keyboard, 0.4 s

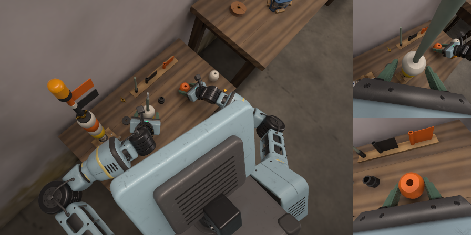R 184 1052 521, -52 71 48, 68 0 73, 57. L -13 849 287, 4 71 70, 100 -1 -5, 72. Base. Camera 1698, 12 94 31, 99 -13 0

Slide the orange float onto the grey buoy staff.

R> a3 r81 s27 q4 x3 L> a43 f20 s56 e1
